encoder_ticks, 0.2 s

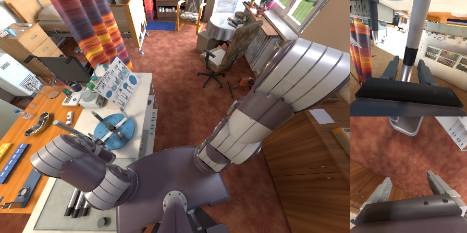R joints 58 -2 15 125 -1 42 0, 204 -418 395, -1 0 -100, 85 53 -1, 94. L joints 38 53 79 52 2 -95 0, 416 476 184, 77 64 0, -64 77 0, 50. Torso joints 869. Base. Camera 6 -17 928, 48 -14 -87, -27 -96 0
2707,2030,2216,3470,2042,2529,2052,94,2479,2647,2952,2645,2071,968,2049,50,869,0,0,2048

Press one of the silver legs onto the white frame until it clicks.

2707,2030,2216,3470,2042,2529,2051,94,2481,2504,2986,2745,2070,975,2049,50,869,0,0,2048
